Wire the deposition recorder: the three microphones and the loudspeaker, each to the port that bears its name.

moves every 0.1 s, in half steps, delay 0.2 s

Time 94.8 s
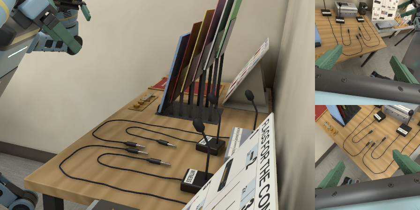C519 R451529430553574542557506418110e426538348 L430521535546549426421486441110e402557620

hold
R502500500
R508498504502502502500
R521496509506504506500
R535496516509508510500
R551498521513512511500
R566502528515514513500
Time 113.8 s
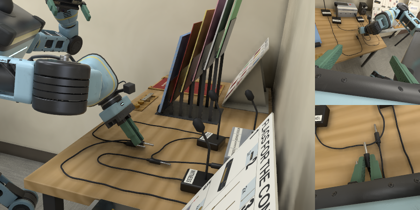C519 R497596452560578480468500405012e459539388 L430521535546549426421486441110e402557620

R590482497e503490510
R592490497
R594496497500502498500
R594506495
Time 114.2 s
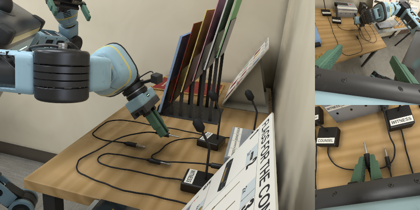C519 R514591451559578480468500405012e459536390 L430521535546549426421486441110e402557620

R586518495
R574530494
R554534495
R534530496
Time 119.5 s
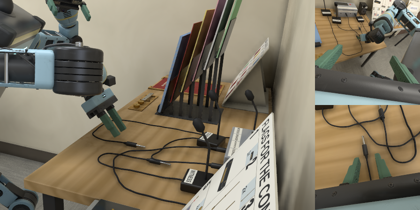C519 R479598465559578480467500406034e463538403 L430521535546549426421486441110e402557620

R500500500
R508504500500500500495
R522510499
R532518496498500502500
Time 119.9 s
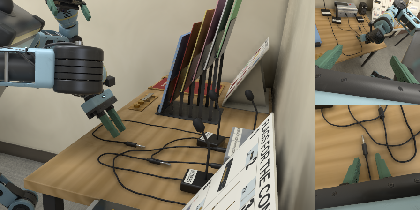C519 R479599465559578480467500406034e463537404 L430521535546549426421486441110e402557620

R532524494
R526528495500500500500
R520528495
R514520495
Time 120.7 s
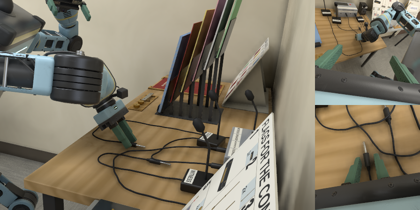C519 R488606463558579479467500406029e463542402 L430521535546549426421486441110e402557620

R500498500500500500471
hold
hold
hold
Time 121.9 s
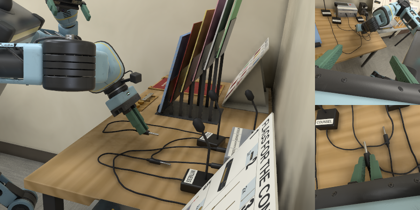C519 R499593457558579479467500406012e461533396 L430521535546549426421486441110e402557620

R587494453
R587496453e493496480
R584506455
R578520459
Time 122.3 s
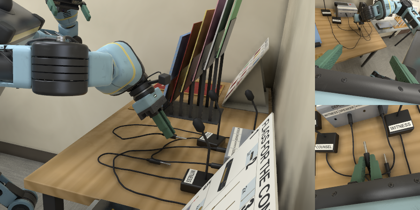C519 R518591447557579479466500406012e458533389 L430521535546549426421486441110e402557620

R564530466
R543534477
R523526491
hold
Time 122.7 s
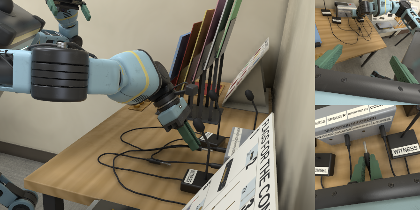C519 R533596438557579479466500406012e459536388 L430521535546549426421486441110e402557620

R500502500
hold
R500500500
R504500500
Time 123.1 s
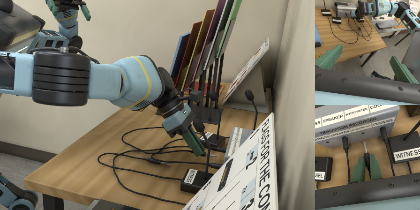C519 R535598437558579479467500406012e459538389 L430521535546549426421486441110e402557620

R512500497500498498500
R516500495
R516500493
R516500493
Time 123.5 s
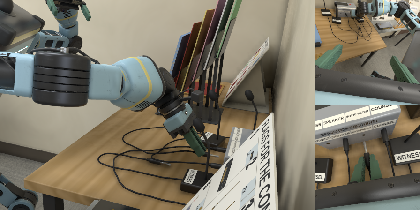C519 R537598437559578480467500405012e459538389 L430521535546549426421486441110e402557620

R518500493
R524500493
R526500493
R528498492
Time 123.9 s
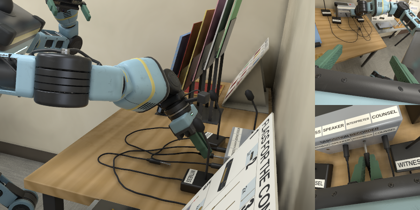C519 R540598435559578480467500405012e459539390 L430521535546549426421486441110e402557620

R529498490
R531500490
R531500490
R529500490
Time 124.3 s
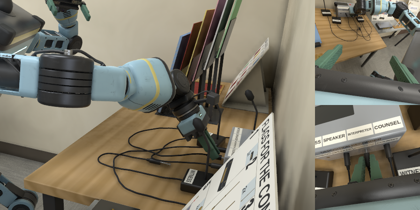C519 R546598433557579480467500406012e460540393 L429521535546549426421486441110e402557620

hold
R512498495
R502498500
R498498502e498492494
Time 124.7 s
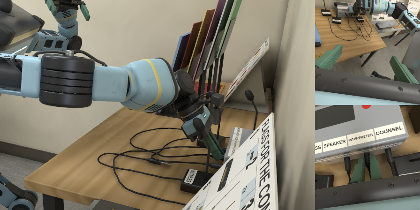C519 R547598433557580480467500406012e461540394 L429521535546549426421486441110e402557620

R496498502
hold
hold
R498498502498500500522
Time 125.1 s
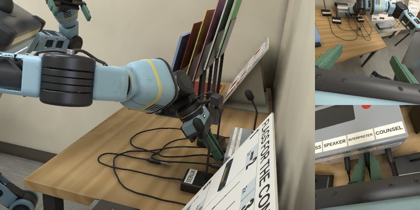C519 R547598433558579480467500406012e460539393 L430521535546549426421486441110e402557620

hold
hold
hold
hold
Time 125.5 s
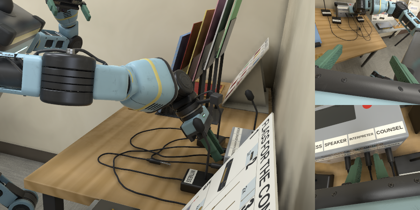C519 R547598433558579479467499406034e460539393 L430521535546549426421486441110e402557620

hold
R490492503
R474474505
R453464511
R427470514500500498500
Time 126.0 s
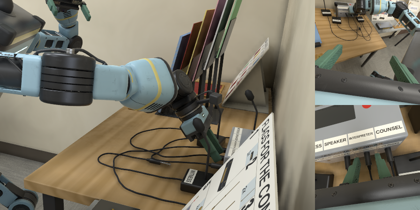C519 R545597434558579479467499405034e460538392 L430521535546549426421486441110e402557620

R409480513e484478463
R399490512500502498500e482478463
R395498512500502498500
R395502512498502498500
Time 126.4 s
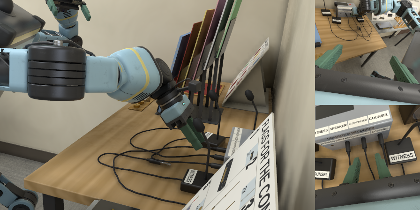C519 R529591437560578479467500405034e456533383 L430521535546549426421486441110e402557620

R401512512498502498500
R408532509500502498500e498512492
R424544508500500498500e502518502
R446542507e504520506
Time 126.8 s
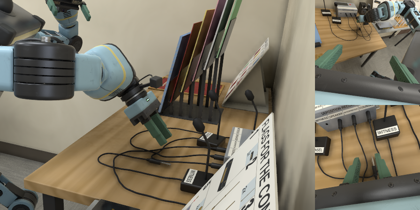C519 R507592440562576478466500406034e454534380 L430521535546549426421486441110e402557620

R468528504
R488512501
R496504500
hold
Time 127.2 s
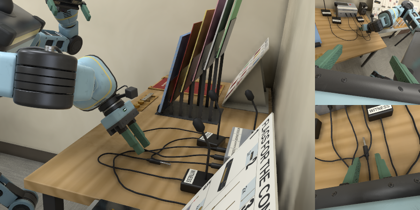C519 R497599441562575478466500406034e455537380 L430521535546549426421486441110e402557620

hold
R516490497500500500478
R536480492
R551480487
R557490483
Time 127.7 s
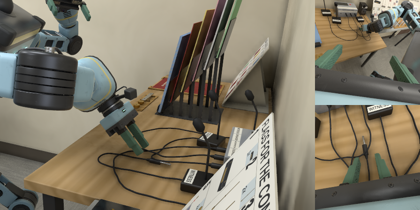C519 R499598440562575478466500406026e454536379 L430521535546549426421486441110e402557620

R553502483
R541516486e500502500
R525530491
R510538495
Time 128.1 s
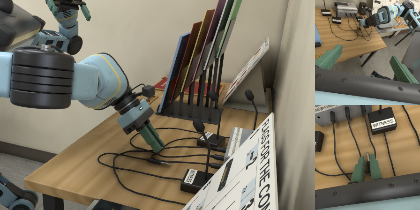C519 R510597437562575478466500406012e454536379 L430521535546549426421486441110e402557620

R502540500
R502532500
R500520500
hold
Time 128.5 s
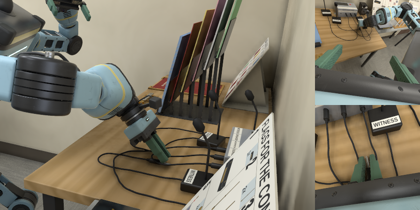C519 R513605436562575478466500406012e455540380 L430521535546549426421486441110e402557620

hold
hold
R498500502500500500509
R494500502
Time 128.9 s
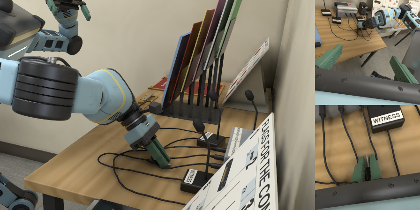C519 R513606436562575478466500406012e455541380 L430521535546549426421486441110e402557620

R486500505
R480500507
R476500507
R477500509
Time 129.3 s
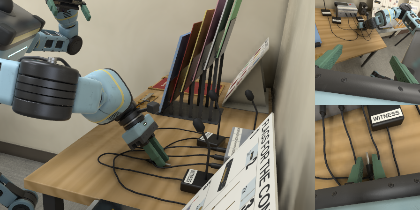C519 R511606437562575478466500406021e455541380 L430521535546549426421486441110e402557620

R478500507e502494504
R482502507
R488502505
hold
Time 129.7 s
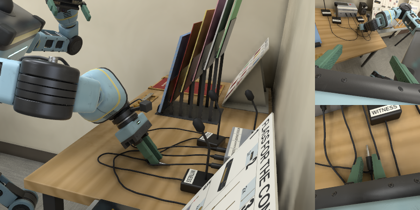C519 R506606438563575478467500406021e455540380 L430521535546549426421486441110e402557620

hold
hold
R492500502
R488500503
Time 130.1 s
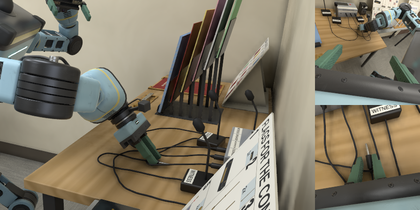C519 R506606438563575478467500406021e455540380 L430521535546549426421486441110e402557620

hold
R492502502
hold
hold
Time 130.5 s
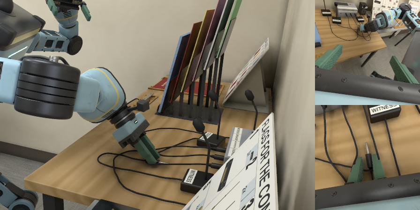C519 R505606439563575478467500406021e455540380 L430521535546549426421486441110e402557620

hold
R494502502500502502490
R494502502500502502490
R494500500500500502492
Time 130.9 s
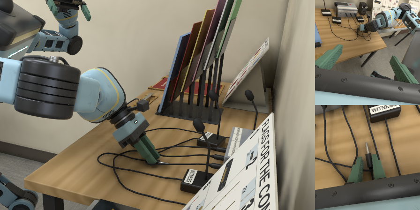C519 R505606439563574478467500406021e455541380 L430521535546549426421486441110e402557620

R496500500500500502493
R496500500500502502494
R496500502500502502494
R498496502
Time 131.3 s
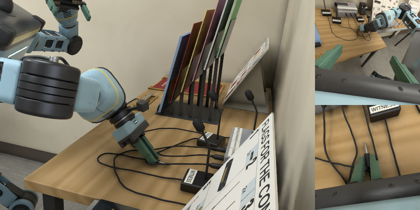C519 R505606439562575477466500406012e455541381 L430521535546549426421486441110e402557620

R504478500
R514456501502500500500
R535442514506500498500
R556440529510500497500e507470518
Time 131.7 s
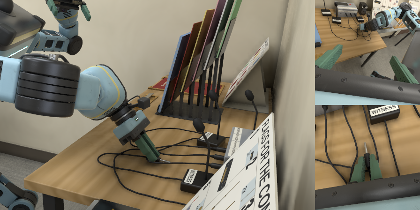C519 R506602439562575478466500406012e455538380 L430521535546549426421486441110e402557620

R573456544516500495500
R581472555522500493500
R584488559523500491500
R585498557524500491500e519518545
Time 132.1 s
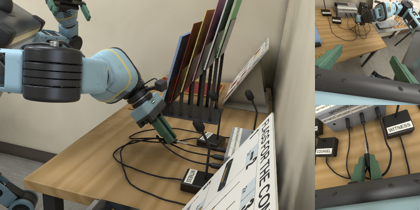C519 R519593446564575484466509406012e457535384 L430521535546549426421486441110e402557620

R581516549522498491500e517522545
R572530540518498493500
R554534525512500493500
R533532510
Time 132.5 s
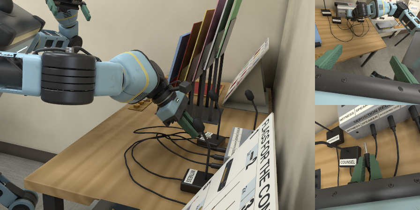C519 R538595458568573497467528410012e461540396 L430521535546549426421486441110e402557620

R516518503502500498500
hold
hold
R500502500
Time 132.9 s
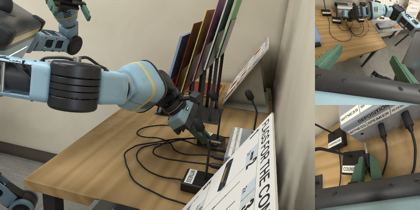C519 R543599460570572499467530410012e462544399 L430521535546549426421486441110e402557620

R510500497
R518498497500498498500
R520498495
R518500495
R520498495
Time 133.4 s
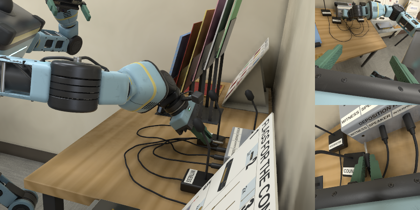C519 R545599459570571499468531410012e462544400 L430521535546549426421486441110e402557620

R522500493
R523500491
R527500490
R529500490
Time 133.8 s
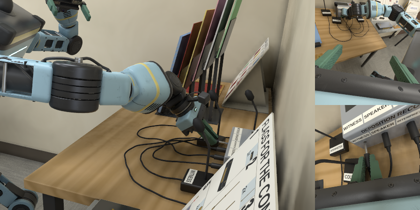C519 R549599458570571500468531410012e462545401 L430521535546549426421486441110e402557620

R533498488
R541498488
R537498488
R533500488
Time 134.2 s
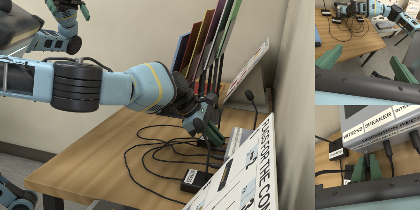C519 R553599456569573500468530410012e463546404 L429521535546549426421486441110e402557620

R516500495
R506500498
R498500502
R496500502
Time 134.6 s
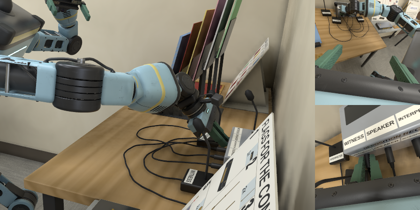C519 R556599455569572500468530410012e463546404 L429521535546549426421486441110e402557620

hold
hold
hold
hold
